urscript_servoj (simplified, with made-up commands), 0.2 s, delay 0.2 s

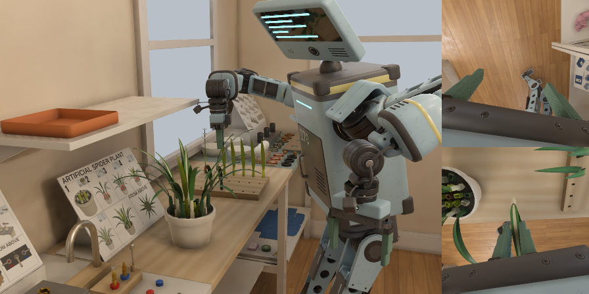R joints 115 52 -96 123 -78 90 86, 362 -217 295, -4 1 -100, -27 -96 0, 15. L joints 56 133 -73 136 97 -57 45, 137 524 227, -1 2 -100, 63 -78 -2, 110. Torso joints 504. Base. Camera 517 1375 686, -9 -97 -24, -99 10 -2
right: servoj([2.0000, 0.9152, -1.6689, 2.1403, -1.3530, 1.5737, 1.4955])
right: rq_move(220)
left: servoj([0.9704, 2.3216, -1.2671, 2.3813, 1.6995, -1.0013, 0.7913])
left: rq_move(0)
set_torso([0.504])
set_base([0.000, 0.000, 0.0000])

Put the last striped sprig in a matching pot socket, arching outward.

right: servoj([1.9757, 0.5639, -1.6268, 1.8631, -1.3363, 1.5914, 1.0049])
right: rq_move(234)
left: servoj([0.9698, 2.3209, -1.2684, 2.3820, 1.6984, -1.0006, 0.7924])
